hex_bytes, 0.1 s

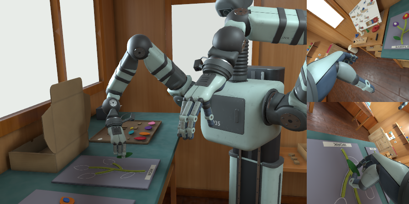R -132 421 998, 0 100 0, 29 0 -96, 10, tips 14 23 90, 15 54 92, 6 37 56, -8 35 51. L 88 184 583, 0 100 0, 72 0 69, 81, tips 13 10 103, 18 -89 104, 3 -89 105, -11 -90 102. Base. Camera 475, -1 21 98, 100 3 0

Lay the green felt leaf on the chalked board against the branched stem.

7D68D783B7F78076ABE93800800800800800800800800800800800800800800800800800800000800800800800800800800800800800800800800800800
